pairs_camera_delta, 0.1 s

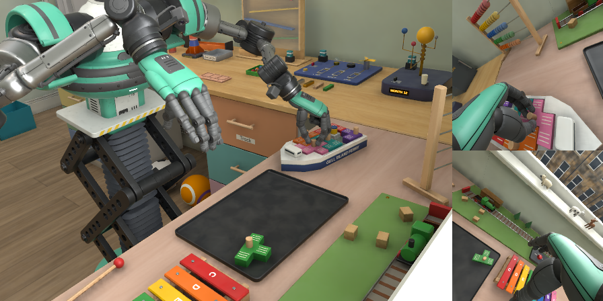R -61 -33 735, 8 89 46, 75 25 -62, 96, tips 15 -12 123, 21 106 124, 4 106 125, -13 107 122, -28 104 102. L 239 -30 1183, 11 88 45, -95 -3 30, 10, tips 15 -33 124, 24 -59 125, 6 -57 126, -10 -43 56, -22 -42 51. Base. Camera 591, -8 -89 -46

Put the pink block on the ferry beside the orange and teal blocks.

R: position x=+0 y=+0 z=+0 | L: position x=-1 y=-9 z=-5 grip=+10 thumb thumb_x=+0 thumb_y=+5 thumb_z=+0 index index_x=+0 index_y=-5 index_z=+0 middle middle_x=+0 middle_y=-8 middle_z=+0 ring ring_x=+0 ring_y=+0 ring_z=+2 little little_x=+1 little_y=+2 little_z=+2 | base forward=+0 left=+0 turn_left=+0.0
